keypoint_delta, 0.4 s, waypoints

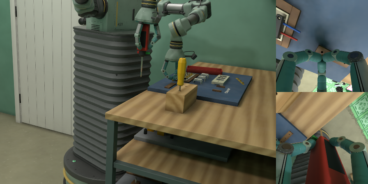R 32 162 1269, -6 100 0, -99 -6 8, 37, tips 0 -23 144, 24 12 146, -27 11 146. L 186 337 1445, 0 100 0, 57 0 -82, 3, tips 0 10 133, 8 -5 133, -8 -5 133. Base. Camera 1180, 2 27 96, 100 -6 0

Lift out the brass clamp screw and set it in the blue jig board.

R499499499488499503516502500t500524487i464483476m539482475 L501511501497500504503500496t500493495i490506492m510506492 B500500500
